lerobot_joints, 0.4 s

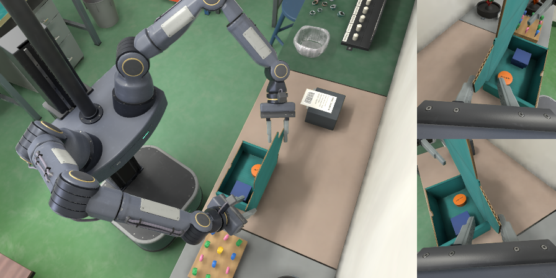R joints -1 64 12 70 30 36 84, 632 46 130, 19 74 -64, 97 -25 0, 43. L joints 46 47 26 84 21 40 76, 583 300 128, 45 -62 -64, -81 -58 0, 41. Torso joints 578. Base. Camera 851 -248 1179, -38 34 -86, 79 61 -10
{"right_j1.pos": -0.7, "right_j2.pos": 63.8, "right_j3.pos": 11.5, "right_j4.pos": 69.6, "right_j5.pos": 29.6, "right_j6.pos": 36.5, "right_j7.pos": 84.2, "right_grip.pos": 39, "left_j1.pos": 45.8, "left_j2.pos": 47.3, "left_j3.pos": 26.4, "left_j4.pos": 84.0, "left_j5.pos": 21.4, "left_j6.pos": 39.9, "left_j7.pos": 75.7, "left_grip.pos": 38, "t1.pos": 578.2, "forward.pos": 0.0, "left.pos": 0.0, "turn_left.pos": 0.0}

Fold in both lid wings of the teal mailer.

{"right_j1.pos": -0.7, "right_j2.pos": 63.8, "right_j3.pos": 11.4, "right_j4.pos": 69.6, "right_j5.pos": 29.5, "right_j6.pos": 36.6, "right_j7.pos": 84.3, "right_grip.pos": 0, "left_j1.pos": 45.9, "left_j2.pos": 47.3, "left_j3.pos": 26.4, "left_j4.pos": 84.0, "left_j5.pos": 21.4, "left_j6.pos": 40.1, "left_j7.pos": 75.7, "left_grip.pos": 0, "t1.pos": 578.2, "forward.pos": 0.1, "left.pos": 0.2, "turn_left.pos": 0.0}
